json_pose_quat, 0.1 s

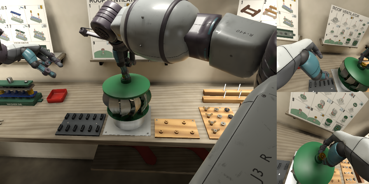R 763 60 242, 0 1 -100, 100 2 0, 2, tips 5 42 152, 37 73 156, 9 56 87. L 651 318 268, 33 -63 -70, -90 -45 -2, 40, tips 21 -17 154, 21 -99 155, 9 -54 93. Base. Camera 196 -264 574, 75 36 -55, 41 -91 -3
{"right": {"position": [0.763, 0.060, 0.242], "rotation": [0.004, -0.700, -0.714, -0.004], "gripper": 0.002, "thumb": [0.005, 0.042, 0.152], "index": [0.037, 0.073, 0.156], "middle": [0.009, 0.056, 0.087]}, "left": {"position": [0.651, 0.318, 0.268], "rotation": [0.195, 0.782, -0.489, 0.333], "gripper": 0.040, "thumb": [0.021, -0.017, 0.154], "index": [0.021, -0.099, 0.155], "middle": [0.009, -0.054, 0.093]}, "base": [0.000, 0.000, 0.000]}

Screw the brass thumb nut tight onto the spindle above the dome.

{"right": {"rotation": [0.004, -0.701, -0.713, -0.003], "gripper": 0.000, "thumb": [0.018, 0.044, 0.151], "index": [0.030, 0.070, 0.154]}, "left": {"index": [0.021, -0.100, 0.155]}}
